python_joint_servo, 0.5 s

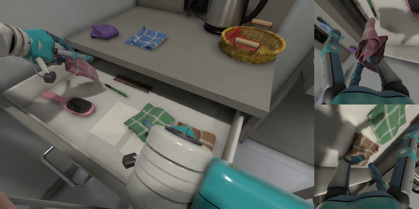R joints 33 -1 -82 88 -5 -86 96, 315 82 79, 56 11 -82, 83 -8 56, 16, tips 0 -15 123, 96 0 109, 0 15 123, -96 0 108. L joints -9 85 -41 126 164 47 -75, 354 479 176, 76 17 -63, -61 -13 -78, 0, tips 0 2 124, 75 0 122, 0 -10 128, -83 0 119. Torso joints 451. Base. Head 31 49. Camera 143 41 411, 56 34 -75, 52 -85 0
right.servo_j([0.576, -0.024, -1.427, 1.538, -0.081, -1.493, 1.672])
right.gripper.move(0.016)
right.move_thumb(0.000, -0.015, 0.123)
right.move_index(0.096, 0.000, 0.109)
right.move_middle(0.000, 0.015, 0.123)
right.move_ring(-0.096, 0.000, 0.108)
left.servo_j([-0.156, 1.483, -0.708, 2.194, 2.863, 0.824, -1.314])
left.gripper.move(0.000)
left.move_thumb(0.000, 0.002, 0.124)
left.move_index(0.075, 0.000, 0.122)
left.move_middle(0.000, -0.010, 0.128)
left.move_ring(-0.083, 0.000, 0.119)
torso.move(0.451)
base.move(0.000, 0.000, 0.000)
head.move(0.548, 0.849)

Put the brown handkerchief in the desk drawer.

right.servo_j([0.607, 0.018, -1.423, 1.656, -0.076, -1.564, 1.610])
right.move_index(0.097, 0.000, 0.109)
right.move_ring(-0.097, 0.000, 0.109)
left.move_thumb(0.000, -0.014, 0.113)
left.move_index(0.076, 0.000, 0.122)
left.move_middle(0.000, 0.020, 0.108)
left.move_ring(-0.085, 0.000, 0.117)
head.move(0.546, 0.846)
